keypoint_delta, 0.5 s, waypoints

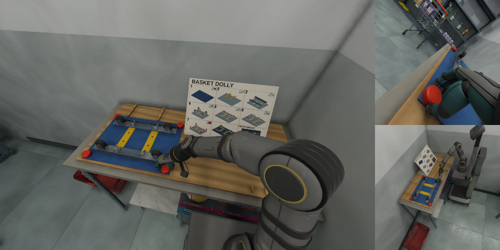R -97 585 312, -5 100 3, -98 -5 20, 32, tips 9 15 104, 21 60 105, 3 59 105. Base. Head 11 45. Camera 1496, 0 71 71, 100 0 0

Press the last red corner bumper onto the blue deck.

R501465497528501493480501502t503488500i499515500m501515500
